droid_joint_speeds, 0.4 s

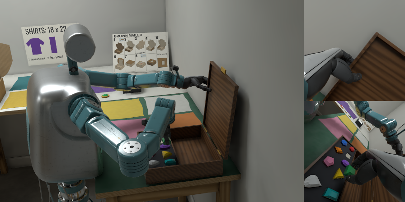R joints 61 78 -46 132 95 -63 -20, 392 -238 143, 10 -3 -99, 36 93 0, 28, tips 15 25 125, 21 66 126, 4 69 125. L joints 78 9 -65 81 11 -43 135, 677 -106 268, 38 -90 -22, -92 -39 1, 22, tips 15 -28 124, 21 -65 125, 4 -65 126. Torso joints 269. Base. Camera -109 -1435 899, 32 86 -41, 93 -37 -5

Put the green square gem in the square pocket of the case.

[0.13, -0.63, -0.17, -0.01, -0.56, -0.25, 0.53, 0.86, 0.000, 0.000, 0.000, 0.000, 0.000, 0.000, 0.000, 0.000, 0.000, 0.00, 0.00, 0.00, 0.00, 0.00, 0.00, 0.00, 0.77, 0.000, 0.000, 0.000, 0.000, 0.000, 0.000, 0.000, 0.000, 0.000, 0.000, 0.000, 0.000, 0.000]
